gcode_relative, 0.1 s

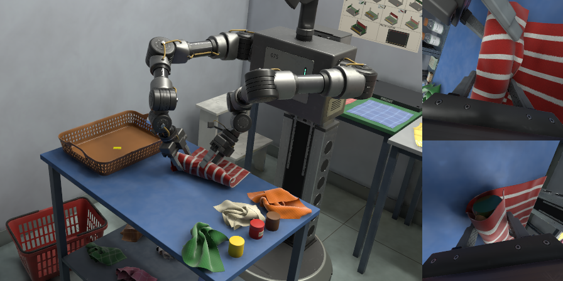R 484 -170 38, -43 19 -88, -89 -27 37, 60. L 452 -84 40, 65 -16 -74, -75 -22 -62, 69. Base. Camera 1591 918 947, -67 -58 -47, -68 73 7

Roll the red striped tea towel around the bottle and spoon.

T1 G91 G1 X0.0 Y0.0 Z0.0 A0.0 B0.0 C0.0 S50.4
T2 G91 G1 X0.6 Y0.3 Z0.5 A0.0 B0.0 C0.0 S84.5
